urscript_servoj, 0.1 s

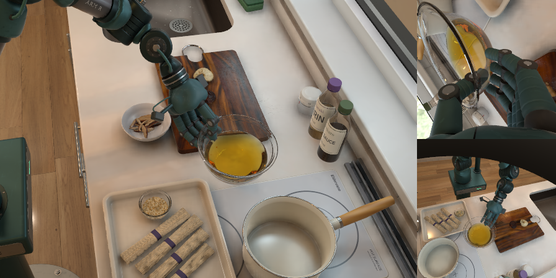R joints -21 29 113 42 17 -128, 603 -6 91, 42 -53 -74, -46 58 -67, 1, tips 0 -8 142, 35 6 146, 12 12 146, -12 12 146, -35 6 146. Camera 357 -766 999, 20 62 -76, 97 -24 6
servoj([-0.3672, 0.5014, 1.9749, 0.7371, 0.3047, -2.2328])
rq_move(252)
set_thumb([0.000, -0.008, 0.142])
set_index([0.035, 0.006, 0.146])
set_middle([0.012, 0.012, 0.146])
set_ring([-0.012, 0.012, 0.146])
set_little([-0.035, 0.006, 0.146])

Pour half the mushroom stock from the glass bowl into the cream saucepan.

servoj([-0.3289, 0.4262, 1.9699, 0.7217, 0.3515, -2.3191])
rq_move(255)
set_thumb([0.000, 0.012, 0.131])
set_index([0.035, -0.004, 0.141])
set_middle([0.012, -0.001, 0.140])
set_ring([-0.012, -0.001, 0.141])
set_little([-0.035, -0.004, 0.141])
